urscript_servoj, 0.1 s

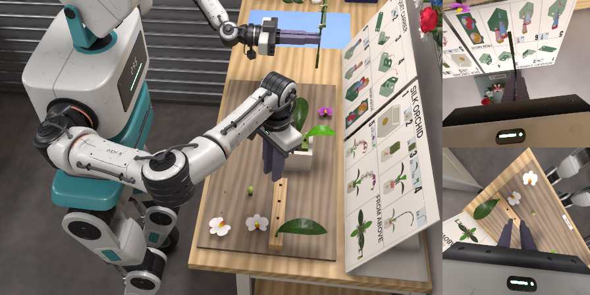R joints 105 26 -97 86 103 -93 14, 497 -128 173, -2 -5 -100, -70 71 -2, 20. L joints 88 79 -117 123 -37 -53 121, 580 352 215, 100 0 0, 0 100 -1, 4. Torso joints 380. Base. Camera 549 -896 1149, -15 64 -75, 99 16 -6
servoj([1.8296, 0.4619, -1.6997, 1.4980, 1.7904, -1.6261, 0.2456]) # right
rq_move(215) # right
servoj([1.5285, 1.3738, -2.0389, 2.1549, -0.6420, -0.9231, 2.1088]) # left
rq_move(246) # left
set_torso([0.380])
set_base([0.000, 0.000, 0.0000])

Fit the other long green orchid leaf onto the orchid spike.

servoj([1.7972, 0.5595, -1.7431, 1.5372, 1.7757, -1.5759, 0.5471]) # right
servoj([1.5277, 1.3727, -2.0391, 2.1535, -0.6423, -0.9240, 2.1094]) # left
rq_move(255) # left
